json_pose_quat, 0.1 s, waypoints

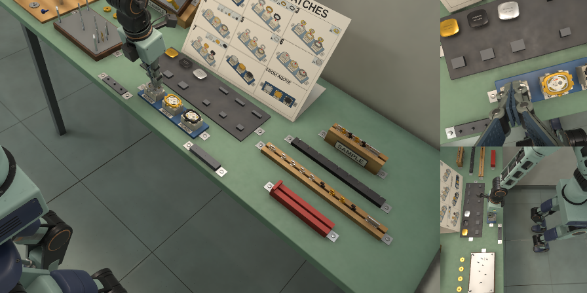R 521 72 884, 26 0 -97, 0 -100 0, 0. Base. Camera -3 -536 1616, 51 36 -78, 67 -73 11
{"arm": {"position": [0.521, 0.072, 0.884], "rotation": [0.002, -0.991, -0.001, -0.132], "gripper": 0.000}, "base": [0.000, 0.000, 0.000]}

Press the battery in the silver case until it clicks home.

{"arm": {"position": [0.520, 0.070, 0.882], "rotation": [-0.003, -0.991, -0.002, -0.131]}}
